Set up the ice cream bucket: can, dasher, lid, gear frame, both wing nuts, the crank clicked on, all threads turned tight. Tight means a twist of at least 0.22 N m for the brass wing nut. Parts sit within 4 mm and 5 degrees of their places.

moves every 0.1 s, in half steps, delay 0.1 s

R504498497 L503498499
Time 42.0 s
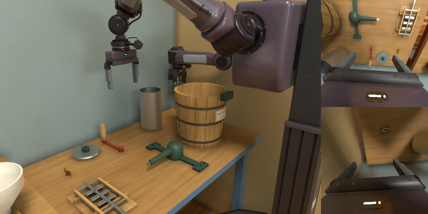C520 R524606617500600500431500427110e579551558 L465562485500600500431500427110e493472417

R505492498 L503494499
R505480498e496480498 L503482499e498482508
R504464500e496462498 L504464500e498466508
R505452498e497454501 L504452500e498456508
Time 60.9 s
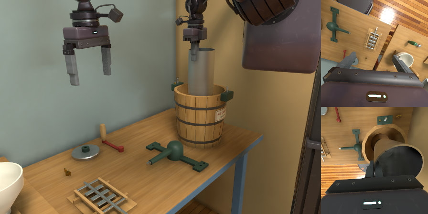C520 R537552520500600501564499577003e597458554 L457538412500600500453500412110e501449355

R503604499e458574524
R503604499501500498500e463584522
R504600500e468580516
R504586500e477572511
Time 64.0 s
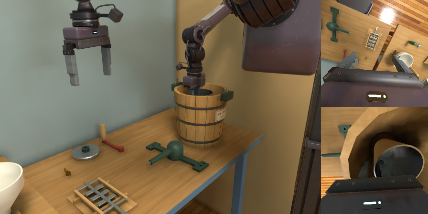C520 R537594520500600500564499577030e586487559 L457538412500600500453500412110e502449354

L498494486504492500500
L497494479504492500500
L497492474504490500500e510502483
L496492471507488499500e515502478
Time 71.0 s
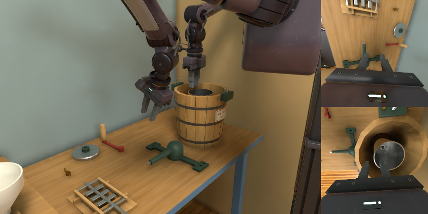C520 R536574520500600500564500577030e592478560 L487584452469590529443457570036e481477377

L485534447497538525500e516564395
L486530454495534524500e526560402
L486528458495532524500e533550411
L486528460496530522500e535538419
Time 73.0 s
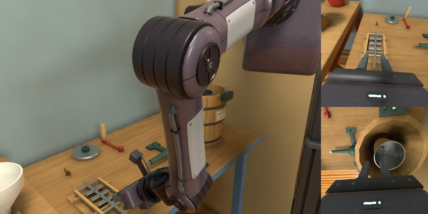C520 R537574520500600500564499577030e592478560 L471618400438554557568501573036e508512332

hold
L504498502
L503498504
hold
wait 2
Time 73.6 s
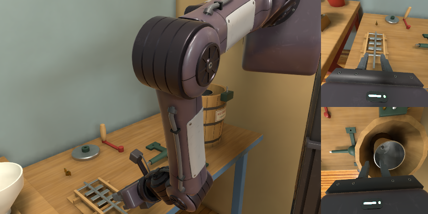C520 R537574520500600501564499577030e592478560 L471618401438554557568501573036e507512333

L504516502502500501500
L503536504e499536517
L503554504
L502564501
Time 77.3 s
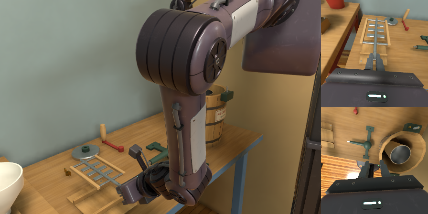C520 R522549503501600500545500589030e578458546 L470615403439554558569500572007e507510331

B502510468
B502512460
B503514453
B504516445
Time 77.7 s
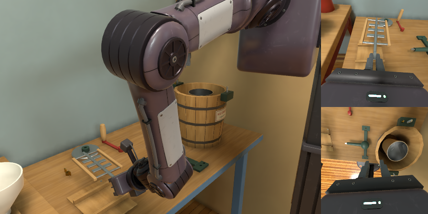C520 R528549507501600500555500583030e588458544 L464616414447554565578500563007e493510338

B504518439
B504520433
B505521428
B505522425
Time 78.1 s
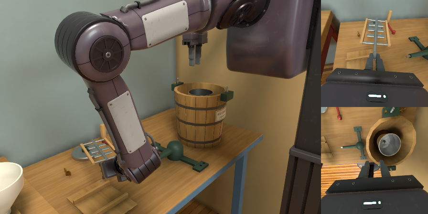C520 R539549513501600500571500570030e606458536 L458615435461554575589500546007e470510355

B505523423
B506524421
B506523421
B505523421
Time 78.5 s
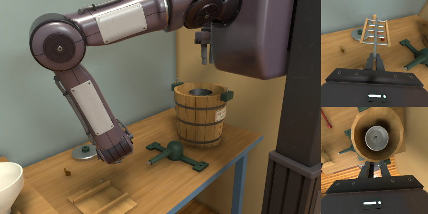C520 R552549517501600500585500553030e620458527 L456615457478554581597500526007e454510373

B505523423
L504496497504500502500 B505522426
B505520430
L503498499 B504519435
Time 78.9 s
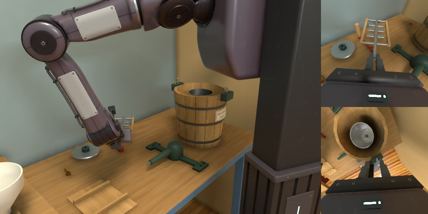C520 R568549517501600500596500530030e638458507 L460616484500553584600501500007e435511408

B504518441
B503515448
B503513455
B502511463
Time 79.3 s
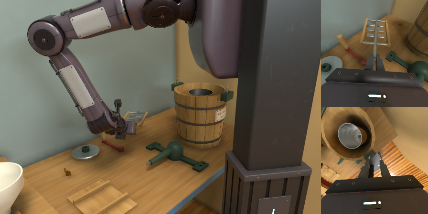C520 R578549515500600500599500513030e646458493 L466616501514554583599501484007e428511430

B502509472
B501506481
B500503490
hold
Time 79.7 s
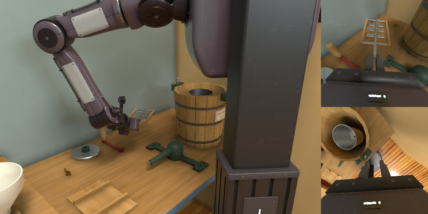C520 R582549514500600500600500507030e648458488 L469616507519554582597500477007e427511438

hold
hold
hold
hold
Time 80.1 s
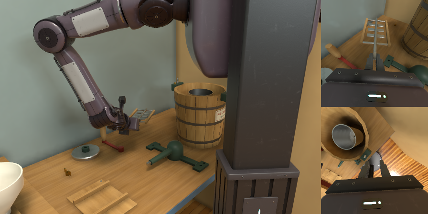C520 R582549514500600500600500507030e648458488 L469616507519554582597501477007e427511438

hold
hold
hold
L501470507
L500440518
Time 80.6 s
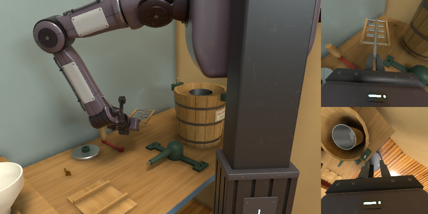C520 R582549514500600500600500507030e648458488 L469616507519554582597501477007e427511438

L505412527
L515394529
L528382531
L538380531
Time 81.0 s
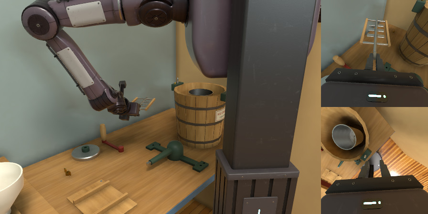C520 R582549514501600500600500507030e648458488 L471595513519554582597501477007e424495426

L546384530500500496500
L549390527496500494500
L549402523490498489500
L546416519483496483500
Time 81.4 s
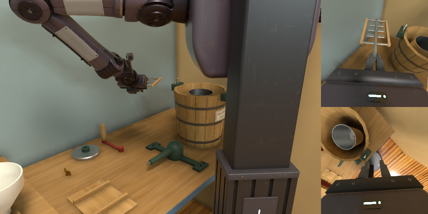C520 R582549514500600500600500507030e648458488 L481571520520556580597497478007e425487417

L542428513477496478500
L540436510471494478500
L542438509465492475500
L546436510461488475500
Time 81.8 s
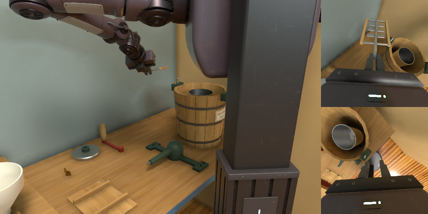C520 R582549514500600500600500507030e648458488 L490555523527568568596478485007e424489421

L551430513458486476500
L556428513456484475500e508514625
Re499498502 L559430510456484477500e521498629
Re500500500 L560430508456484481500e532486625
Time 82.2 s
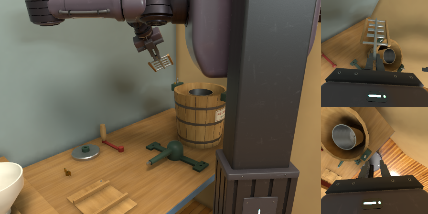C520 R582549514501600500600500507030e648457488 L500540526534582545591459507007e426492446

L564434505457482484500e540466612
L567436507456482486500e548444600
L574436508452480489500e565428597
L583436508447478491500e582418594
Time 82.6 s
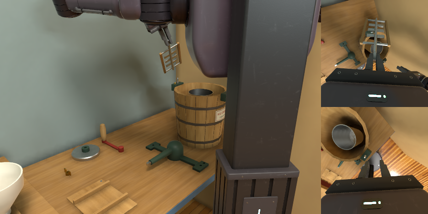C520 R582549514501600500600499507030e648458488 L514526528539590519583456535007e437480469

L598446508443474495500e601410587
L608462506439474498500e619414580
L606494501442476502500e623438568
L592526497449478505500e611466554
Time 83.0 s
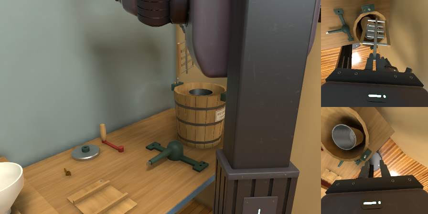C520 R582549514500600500600500507030e648457488 L536516530541590483572479566007e462463486

L560550495463484505500e580490537
L531560495479490503500e543504522
L509552495e516508512
L498536495e505504504
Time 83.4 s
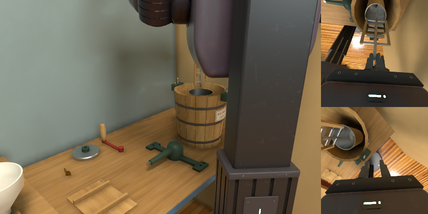C520 R582549514500600500600500507030e648457488 L548528529540585465565500576007e472462492

L495520496e504502502
hold
L502498496500500500500
hold
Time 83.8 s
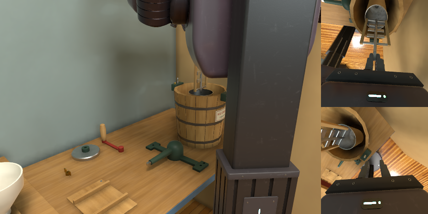C520 R582549514500600500600500507030e648458488 L547532529541585466565499576007e471462491

hold
L497502496498500499500
L498508495
L500516496
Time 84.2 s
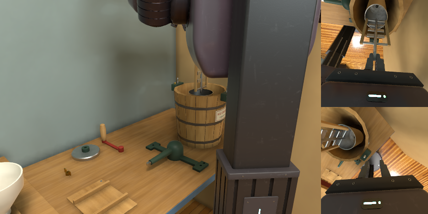C520 R582549514500600500600500507030e648458488 L548532529541584465565500576007e471463492

L500526496
L500542496
L499558497
L499576497
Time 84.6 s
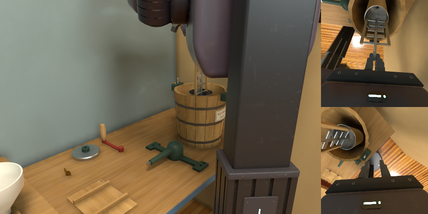C520 R582549514500600500600500507030e648458488 L548540529541584465565500576007e471468493

L499588497
L499594497
L499594497
L499586497
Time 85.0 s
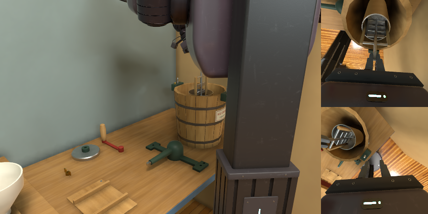C520 R582549514500600500600500507030e648458488 L548560529541584465565500576007e471479497

L499574497e516534512
L499554497
L500538496
L499526497
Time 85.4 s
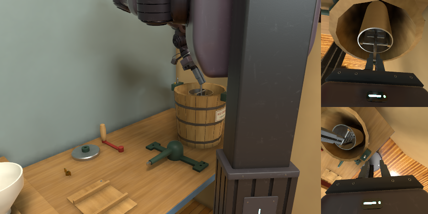C520 R582549514500600500600500507030e648457488 L548575529541584465565500576007e473486498

L499514497
L499504497
hold
hold
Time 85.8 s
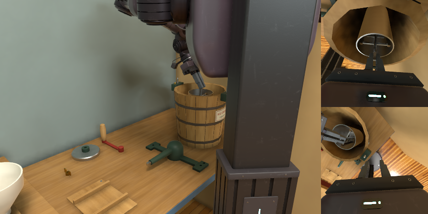C520 R582549514500600500600500507030e648458488 L548578529541584465565500576007e474487499

hold
L499500497
hold
hold
L500500496500500500519
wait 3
L499500497
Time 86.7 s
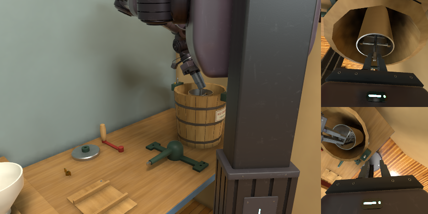C520 R582549514500600500600500507030e648458488 L548579529541584465565500576026e474487499

hold
hold
hold
hold
